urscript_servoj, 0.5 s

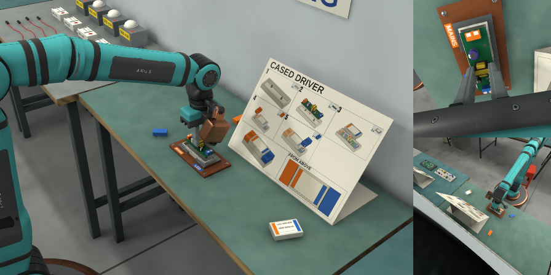R joints 26 0 110 0 70 88, 579 -248 63, 0 0 -100, 92 -40 0, 21. Camera -336 -790 823, 71 40 -58, 50 -86 1
servoj([0.4460, -0.0051, 1.9266, -0.0006, 1.2207, 1.5348])
rq_move(207)

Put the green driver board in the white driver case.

servoj([0.4457, -0.0038, 1.9368, -0.0004, 1.2092, 1.5344])
rq_move(254)
